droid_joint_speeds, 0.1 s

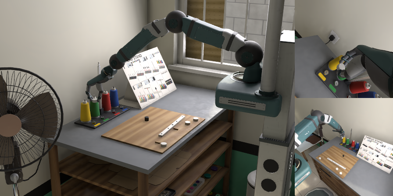R joints -6 64 68 9 0, 789 89 147, 4 0 -100, 99 10 4, 21, tips 15 27 124, 24 62 125, 7 64 125. Torso joints 737. Base. Camera -328 1674 846, 43 -84 -34, -89 -46 0

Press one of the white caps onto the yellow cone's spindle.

[0.00, 0.49, -1.15, 0.66, 0.00, 0.94, 0.000, 0.000, 0.000, 0.000, 0.000, 0.000, 0.000, 0.000, 0.000, 0.000, 0.000, 0.000, 0.00]
